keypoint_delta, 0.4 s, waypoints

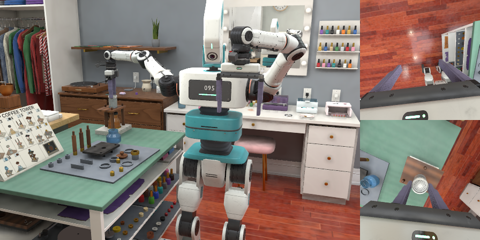R -438 409 2193, 0 100 0, 11 0 99, 55. L 208 278 1195, 0 100 0, -95 0 32, 128. Base. Camera 654, 0 25 97, 100 0 0

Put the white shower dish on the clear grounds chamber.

R500508500501500506499499493 L500500500 B500500500
